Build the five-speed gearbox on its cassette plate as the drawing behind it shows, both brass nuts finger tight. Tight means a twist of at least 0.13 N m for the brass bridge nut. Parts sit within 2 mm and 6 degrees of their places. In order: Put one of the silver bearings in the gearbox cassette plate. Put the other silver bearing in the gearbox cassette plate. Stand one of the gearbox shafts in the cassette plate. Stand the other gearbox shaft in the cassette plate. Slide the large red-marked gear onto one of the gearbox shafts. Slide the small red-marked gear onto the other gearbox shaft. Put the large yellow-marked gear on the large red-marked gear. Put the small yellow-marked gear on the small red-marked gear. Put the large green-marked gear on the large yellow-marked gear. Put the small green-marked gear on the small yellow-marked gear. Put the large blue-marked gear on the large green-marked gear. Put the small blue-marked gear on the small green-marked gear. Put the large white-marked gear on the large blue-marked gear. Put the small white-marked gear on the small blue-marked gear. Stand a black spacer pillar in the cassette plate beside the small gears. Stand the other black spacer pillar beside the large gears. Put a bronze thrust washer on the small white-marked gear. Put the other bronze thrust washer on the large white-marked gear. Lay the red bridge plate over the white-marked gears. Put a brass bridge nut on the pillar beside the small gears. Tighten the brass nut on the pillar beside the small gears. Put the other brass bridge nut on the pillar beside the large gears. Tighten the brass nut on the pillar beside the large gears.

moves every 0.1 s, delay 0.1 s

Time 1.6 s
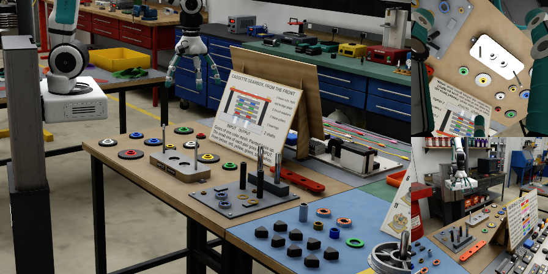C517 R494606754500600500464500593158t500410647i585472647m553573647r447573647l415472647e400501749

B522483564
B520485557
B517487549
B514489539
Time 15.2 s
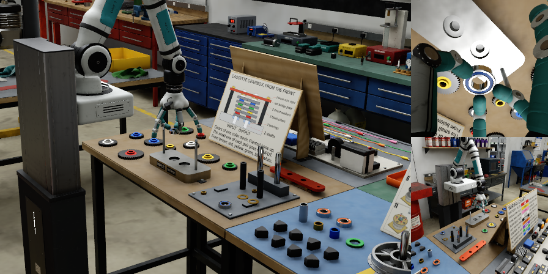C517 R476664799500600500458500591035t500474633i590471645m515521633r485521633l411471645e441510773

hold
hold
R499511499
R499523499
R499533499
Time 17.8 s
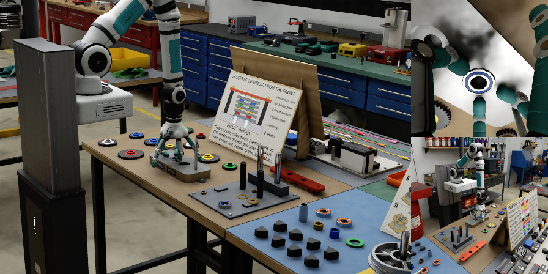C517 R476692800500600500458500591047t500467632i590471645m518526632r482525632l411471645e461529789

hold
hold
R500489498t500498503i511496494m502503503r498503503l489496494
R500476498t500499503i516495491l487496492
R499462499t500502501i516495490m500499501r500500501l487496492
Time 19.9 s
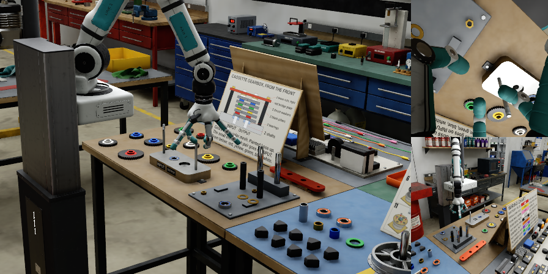C517 R505659741500600501469499595050t500467634i613463629m519527634r481527634l389464631e450510745

R524500450499503500500l498499498
R524502450499503500500
R523507452499503500500
R519516460l499500499
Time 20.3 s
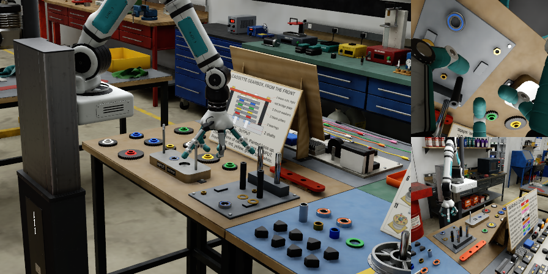C517 R516659719499600501473499596050t500467634i613463629m519527634r481527634l388463630e457515735

R514527470499501499500
R508538483499501499500
R503543494
R500536499
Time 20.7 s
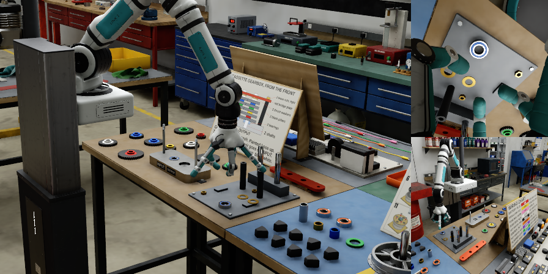C517 R522671705499600500475499597050t500467634i613463629m519527634r481527634l389464630e467525727

R499524501
R498513501
R498506501
R499502500
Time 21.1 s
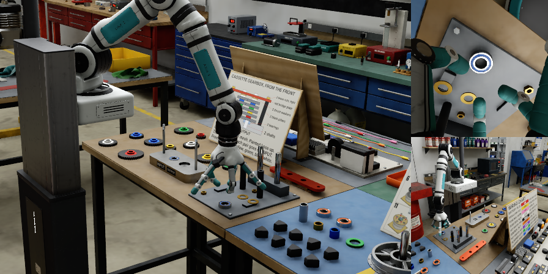C517 R523683705499600500475500597050t500467634i613463629m519527634r481527634l389464631e473533724

hold
hold
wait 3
R498499502
hold
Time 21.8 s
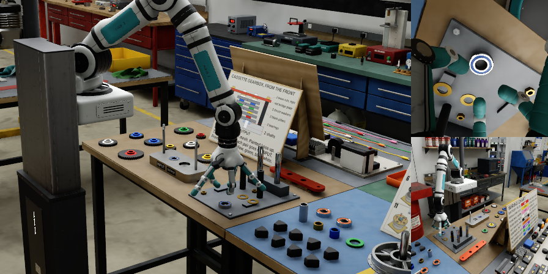C517 R523684705500600500475500597050t500467634i613463629m519527634r481527634l389464631e474533724

hold
hold
R499507501
R498516501
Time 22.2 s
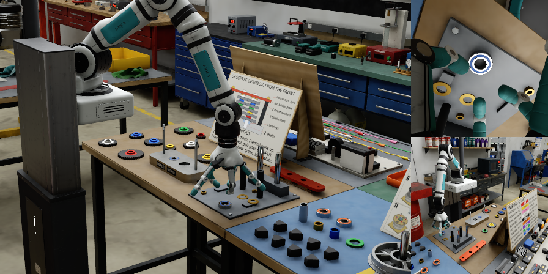C517 R522684705500600500475500597050t500467634i613463629m519527634r481527634l389464631e474533724

R498522501
R499523500
R499520500
R499514500
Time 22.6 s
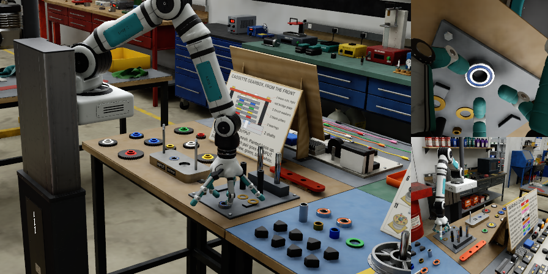C517 R522694706500600500475500597050t500467634i613463629m519527634r481527634l389464631e478539723

R499506500
hold
R499499501
hold
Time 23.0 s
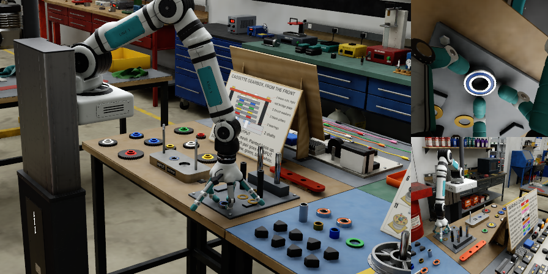C517 R522697706500600500475500597050t500467634i613463629m519527634r481527634l389464631e480543722

Rt500502499m499498499r501499499
Rt500505499m497496499r503496499
Rm497496499
Rm497496499
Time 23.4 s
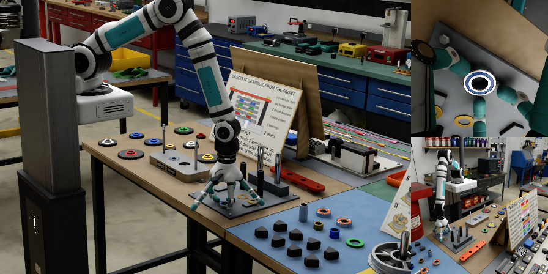C517 R522697706500600500475500597044t500470633i613463629m518525633r482525633l389464631e480543722

Rm497496500r503496500
Rm497496500r503496500
Rt500502500m497496500r503496500
Rt500501500m501501500r503495500
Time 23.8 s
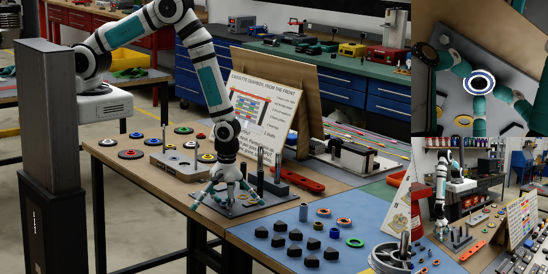C517 R522697706500600500475500597037t500472633i613463629m515521633r485521633l389464631e480543722

Rt500503499i499500501m499499499r501499499l499500499
Rt500505497i496501503m498497498r502498497l501500501
Ri495502505l503501502
Ri494502505r502497498l503501503
Rt500505498i494502505m498496498l503501503
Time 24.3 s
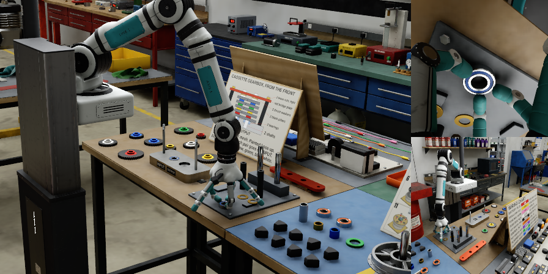C517 R522697706500600500475500597035t500473633i609464632m515521632r486520632l392465633e480542722

Ri495502504m497496498r502496498l506502505
Rt500506497i494502505m497495497l505502504
R499499500i494502504r503495497l504501503
R499492500i495502504l502501501
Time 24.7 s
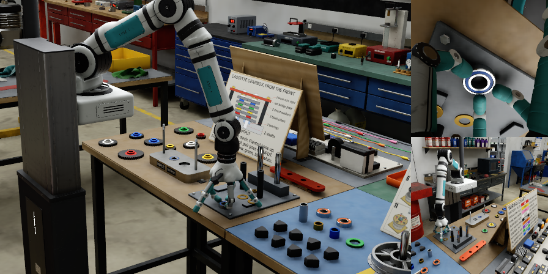C517 R522697706500600500475500597035t500473633i603467638m515521633r486520633l398467639e480542722

R498482501
R495470507i497501502
R492461515t500507496i500500499l498499499
R488461527
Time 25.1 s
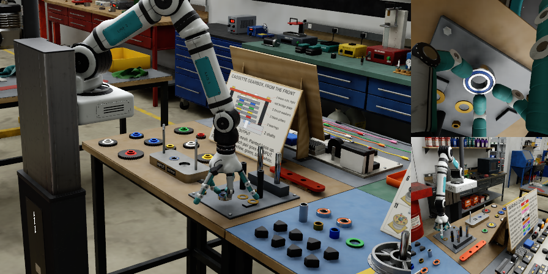C517 R521687708500600500475500597035t500473633i598468642m515520633r486520633l403469642e476537724

R483467537i499500501
R480474543i494502503
R479478545i494502503r502495498
R478480546i499500501
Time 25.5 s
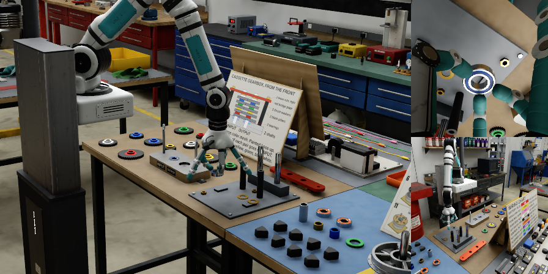C517 R514674724500600499475501597035t500473633i595469643m515520633r486520633l401468640e467523734

R478481546i497501501
R478481546i498501501m497494497
R478481546i500500499
R479481546i499500500
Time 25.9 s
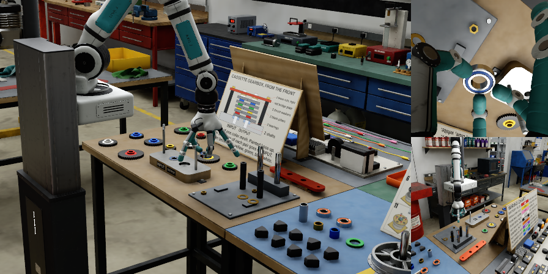C517 R505666745500600499475501597035t500473633i592470644m514521633r486520633l400468640e457514746

R479481546i497501501
R479481546
R479482546
R479485546
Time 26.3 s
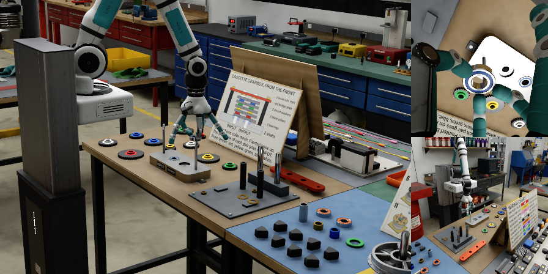C517 R496658765500600499475501597035t500473633i590471645m514520633r486520633l400468640e445508755

R480490544
R483502537
R487514527
R493521515
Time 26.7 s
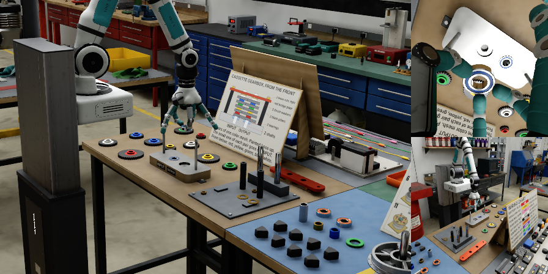C517 R487656783500600499475501597035t500473633i589471645m514520633r486520633l400468640e438506761

R498521505
R500515501
R500508500
hold
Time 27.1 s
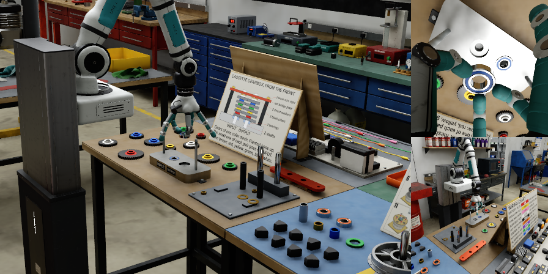C517 R487664786500600499475500597035t500473633i589471645m514520633r486520633l400468640e445510766

hold
hold
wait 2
R500500497
Rm498493496
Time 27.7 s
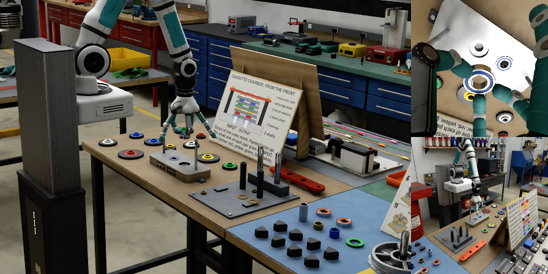C517 R487664786500600500475500597035t500473633i589471645m514520633r486520633l400468640e446510766

hold
hold
hold
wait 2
R500510500
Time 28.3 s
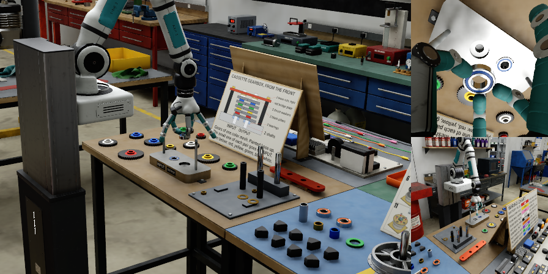C517 R487665785500600500475500597035t500473633i589471645m515520633r486520633l400468640e446510766

R500523500
R500533500
R500538500
R499537499
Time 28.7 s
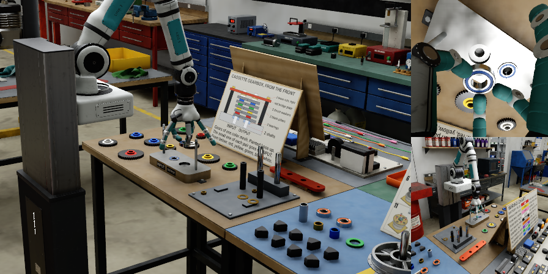C517 R487674786500600500475500597035t500473633i589471645m515520633r486520633l400468640e454516770

R499533499
R499524499
R499515499
R499510499
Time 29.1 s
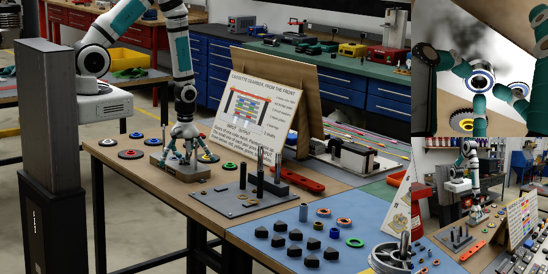C517 R487688786500600500475500597035t500473633i589471645m515520633r486520633l400468640e466526776

R499508499
R500507499m496495497r502497500
hold
hold
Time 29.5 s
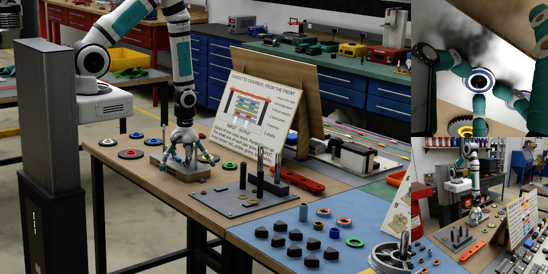C517 R486692786500600500475500597035t500472633i589471645m516519633r486519633l400468640e469530777

Rt500505497m497496497r502498498
Rt500502499m499499499r501499499
Rt500499500m500501500r500501500
hold
Rt500498500m501501500r499501500
Rm501502500r498502500
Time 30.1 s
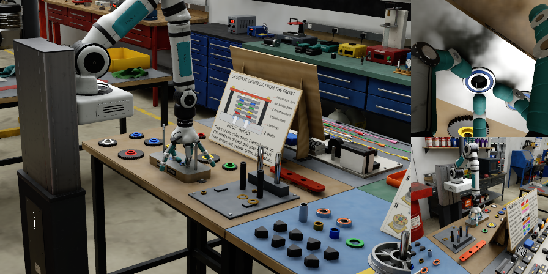C517 R487692786500600500475500597035t500472633i589471645m516519632r486519632l400468640e469530777

Rt500496501m503504501r497504501
Rt500494502i508497496m504507501r495507501l496499497
Rt500494502i515495491m504507501r495507501l493498495
Rt500495502i516495490m503506500r495507500l493498494
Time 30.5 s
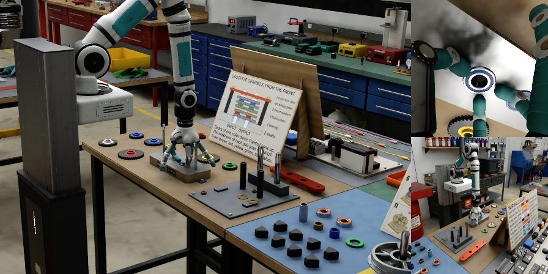C517 R487692786500600500475500597042t500469632i591471644m518522632r484522632l400467640e469530777

Rt500496502i514495490m502504500l493498494
Ri510497493l493498494
Ri506498495m499500501r500500501l494498495
Rt500497503i503499497m498498501r502498501
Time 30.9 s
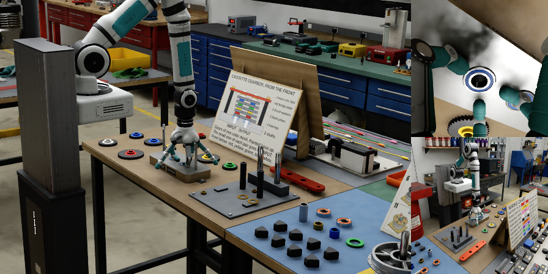C517 R487692786500600500475500597052t500467633i610464632m521528632r479528632l391465633e469530777

Rr502497501
R500498498i503499497m498498500r502497500
R500489498m498498500r502498500
R499477499t500501501i503499497m499499500r501499500
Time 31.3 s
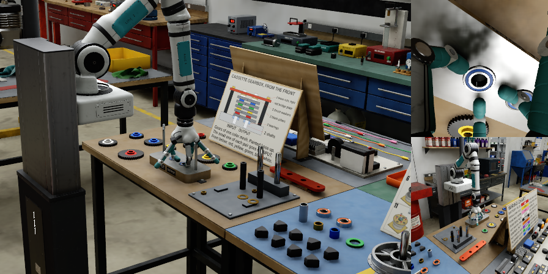C517 R487692786500600500475500597049t500466634i610464632m519526633r481526633l387464630e468529777

R498466499t500504498l500500499
R499460499
R500462499
R500469499
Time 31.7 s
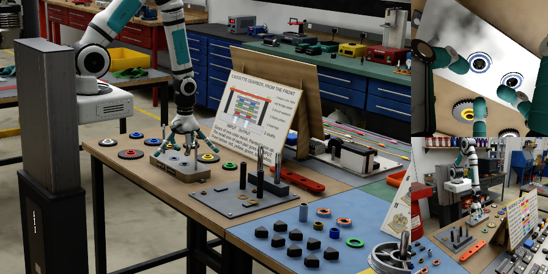C517 R486679786500600500475500597047t500468634i611464631m518525633r482525633l390464631e458519772

R500482499l498499498
Rl498499498
R500499499
Rl496499496
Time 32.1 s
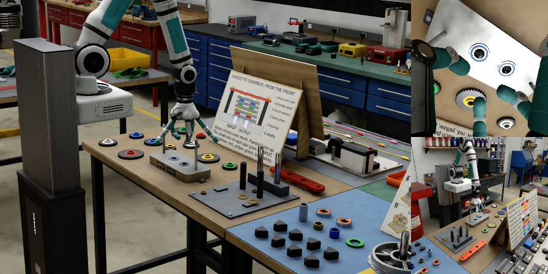C517 R487670786500600500475500597046t500469633i611464631m518525633r482525633l392465633e451513769

Rm501501500r499501500l496499497
Rt500493505i499500501m504506506r496506506l500500499
Rt500478513i490503507m515520514r485520514l509503506
Rt500456515i481506513m524533515r476534515l519506512
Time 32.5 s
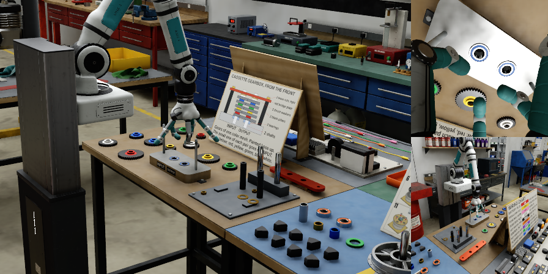C517 R487670786500600500475500597050t500467634i611464631m519527634r481527634l390465632e451513769

Rt500452507i482506511m528539507r472539507l521507512
Rt500469501i484505509m519526501r481526501
Rt500486498
Rt500495499m505506498r495506498l503501502
